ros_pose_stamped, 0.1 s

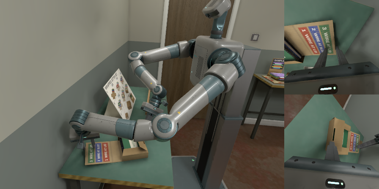R 452 193 58, 37 50 -78, 85 16 51, 0. L 739 271 30, 3 -42 -91, 98 19 -6, 37. Base. Camera 540 1001 670, -8 -91 -42, -100 6 5
right_pose: {position: {x: 0.4523, y: 0.1934, z: 0.0585}, orientation: {x: 0.557, y: 0.762, z: 0.329, w: 0.005}}
right_gripper: {position: 0.0000}
left_pose: {position: {x: 0.7393, y: 0.2708, z: 0.0297}, orientation: {x: 0.617, y: 0.757, z: -0.157, w: 0.147}}
left_gripper: {position: 0.0371}
base: {forward: 0.0000, left: 0.0000, turn_left: 0.000}

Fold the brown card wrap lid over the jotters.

right_pose: {position: {x: 0.4537, y: 0.1929, z: 0.0494}, orientation: {x: 0.560, y: 0.763, z: 0.322, w: 0.004}}
left_pose: {position: {x: 0.7323, y: 0.2695, z: 0.0562}, orientation: {x: 0.613, y: 0.759, z: -0.172, w: 0.135}}
left_gripper: {position: 0.0360}
base: {forward: -0.0001, left: -0.0001, turn_left: 0.000}
